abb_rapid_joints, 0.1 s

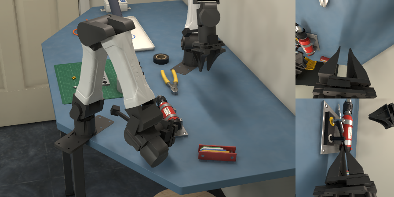R joints -11 15 133 55 23 -26, 255 -184 56, 2 94 -35, -1 35 94, 5. L joints 51 -9 113 57 96 15, 233 94 117, 27 -18 -95, 57 82 1, 24. Camera 943 -1187 846, -51 70 -50, 80 60 1
T_ROB_R: MoveAbsJ [-10.7,14.7,133.1,55.3,22.5,-26.2], vmax, fine, tool0;
T_ROB_R: g_MoveTo 5.3;
T_ROB_L: MoveAbsJ [51.1,-8.5,113.1,57.3,95.6,15.4], vmax, fine, tool0;
T_ROB_L: g_MoveTo 24.1;

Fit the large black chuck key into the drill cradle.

T_ROB_R: MoveAbsJ [-10.7,14.7,133.1,55.5,22.5,-26.2], vmax, fine, tool0;
T_ROB_R: g_MoveTo 18.6;
